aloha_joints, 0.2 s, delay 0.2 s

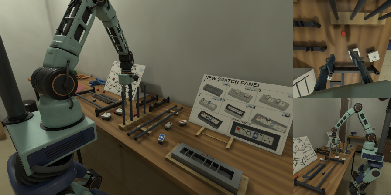R joints -9 28 8 114 -5 39 94, 452 116 83, -1 0 -100, -96 -27 1, 59. Torso joints 338. Base. Camera -124 -544 445, 71 61 -36, 65 -76 1
[-0.155, 0.480, 0.132, 1.997, -0.089, 0.674, 1.645, 0.43, 0.338, 0.000, 0.000, 0.000]

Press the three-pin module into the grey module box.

[-0.179, 0.449, 0.164, 2.160, -0.126, 0.547, 1.651, 0.43, 0.338, 0.000, 0.000, 0.000]
